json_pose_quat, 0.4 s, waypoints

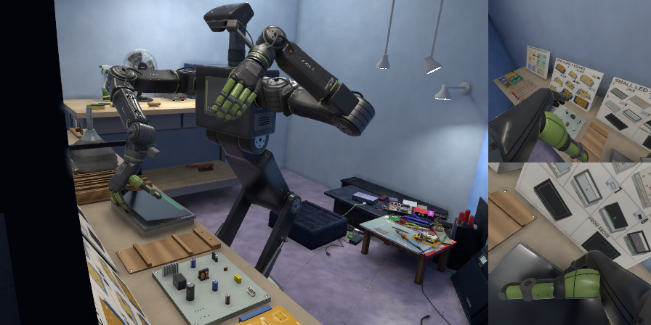R 494 25 48, -28 4 -96, 95 -16 -28, 52, tips 99 -14 84, 25 54 125, 8 52 125, -10 43 56, -22 42 51. L 438 329 388, 36 -42 -83, -76 -65 1, 96, tips 15 12 123, 21 -106 124, 4 -106 125, -13 -107 122, -28 -104 102. Base. Camera 1064 946 513, -73 -62 -29, -66 75 5
{"right": {"position": [0.494, 0.025, 0.048], "rotation": [0.107, -0.756, -0.639, 0.094], "gripper": 0.052, "thumb": [0.099, -0.014, 0.084], "index": [0.025, 0.054, 0.125], "middle": [0.008, 0.052, 0.125], "ring": [-0.010, 0.043, 0.056], "little": [-0.022, 0.042, 0.051]}, "left": {"position": [0.438, 0.329, 0.388], "rotation": [0.123, 0.871, -0.398, 0.260], "gripper": 0.096, "thumb": [0.015, 0.012, 0.123], "index": [0.021, -0.106, 0.124], "middle": [0.004, -0.106, 0.125], "ring": [-0.013, -0.107, 0.122], "little": [-0.028, -0.104, 0.102]}, "base": [0.000, 0.000, 0.000]}

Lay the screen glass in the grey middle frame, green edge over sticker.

{"right": {"position": [0.501, 0.024, 0.045], "rotation": [0.043, -0.763, -0.644, 0.042], "gripper": 0.044, "thumb": [0.109, -0.012, 0.070], "index": [0.025, 0.054, 0.126], "ring": [-0.011, 0.042, 0.056]}}
